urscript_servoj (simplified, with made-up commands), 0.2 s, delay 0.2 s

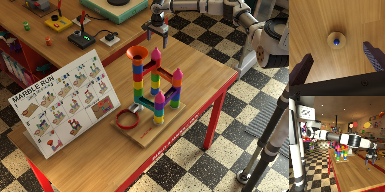R joints 56 85 -100 67 -91 78 -66, 821 -246 82, 0 0 -100, 97 -23 1, 97. Torso joints 674. Base. Camera 257 980 1145, 31 -59 -74, -89 -46 0
servoj([0.9831, 1.4832, -1.7488, 1.1679, -1.5870, 1.3696, -1.1450])
rq_move(29)
set_torso([0.674])
set_base([0.000, 0.000, 0.0000])

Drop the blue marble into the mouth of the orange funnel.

servoj([0.9614, 1.4164, -1.7878, 1.1140, -1.6202, 1.3065, -1.1631])
rq_move(127)
